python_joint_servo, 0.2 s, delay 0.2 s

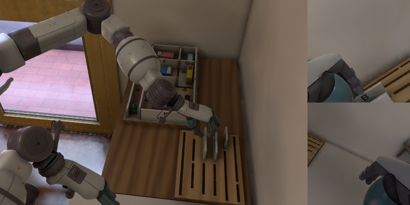R joints 124 43 -76 127 62 -97 81, 651 -74 250, 0 -1 -100, 100 -5 0, 119, tips 21 -14 152, 30 130 154, 6 130 155. L joints 132 61 -115 101 34 -48 81, 878 402 96, 31 8 -95, -93 -19 -32, 17, tips 21 -39 153, 30 -77 154, 5 -76 154. Torso joints 359. Base. Camera 947 -425 1042, -23 68 -70, 95 33 0
right.servo_j([2.158, 0.758, -1.334, 2.215, 1.081, -1.701, 1.417])
right.gripper.move(0.119)
right.move_thumb(0.021, -0.014, 0.152)
right.move_index(0.030, 0.130, 0.154)
right.move_middle(0.006, 0.130, 0.155)
left.servo_j([2.308, 1.073, -2.000, 1.759, 0.585, -0.846, 1.409])
left.gripper.move(0.017)
left.move_thumb(0.021, -0.039, 0.153)
left.move_index(0.030, -0.077, 0.154)
left.move_middle(0.005, -0.076, 0.154)
torso.move(0.359)
base.move(0.000, 0.000, 0.000)

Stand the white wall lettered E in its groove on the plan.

left.servo_j([2.259, 1.072, -1.988, 1.750, 0.525, -0.827, 1.456])
left.move_thumb(0.021, -0.040, 0.153)
left.move_index(0.029, -0.077, 0.154)
